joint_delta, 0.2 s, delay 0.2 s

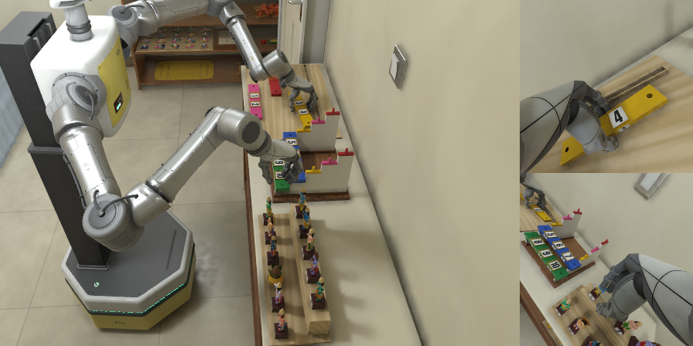R joints 43 70 -22 117 75 -78 22, 630 -337 235, 0 0 -100, 90 44 0, 28, tips 15 29 134, 25 73 135, 7 73 135, -11 74 131. L joints 77 60 -101 100 40 -53 98, 728 285 24, 1 -1 -100, -97 -25 0, 51, tips 13 -16 134, 25 -82 135, 7 -83 135, -11 -84 131. Torso joints 668. Base. Camera 605 -1190 1045, -2 73 -68, 100 4 1

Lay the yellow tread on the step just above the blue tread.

R501499499498500500499500t500500499i500500500m500501500r500500500 L497496500495499498503479t501494500i499508500m500508500r500508500 B500500500
